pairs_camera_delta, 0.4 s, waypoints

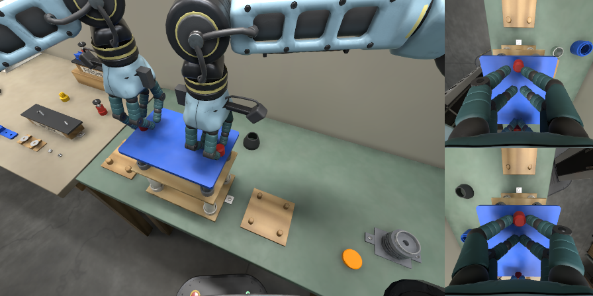R -22 -7 399, 0 60 80, -38 74 -55, 17, tips 19 -16 130, 19 18 131, -19 7 128, -19 -7 128. L -161 -64 426, 0 59 80, 39 -74 55, 15, tips 19 11 132, 19 -21 136, -19 -10 131, -19 10 131. Base. Camera 554, 0 -60 -80

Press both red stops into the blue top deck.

R: position x=+0 y=-1 z=-3 grip=-15 thumb thumb_x=+0 thumb_y=+2 thumb_z=-1 index index_x=+0 index_y=-4 index_z=-1 middle middle_x=+0 middle_y=-1 middle_z=-1 ring ring_x=+0 ring_y=+1 ring_z=-1 | L: position x=+0 y=+0 z=-1 rotation rx=+0.0 ry=+0.1 rz=-0.1 grip=-11 thumb thumb_x=+0 thumb_y=-1 thumb_z=-1 index index_x=+0 index_y=+11 index_z=-5 middle middle_x=+0 middle_y=+0 middle_z=+0 ring ring_x=+0 ring_y=+0 ring_z=+0 | base forward=+0 left=+0 turn_left=+0.0
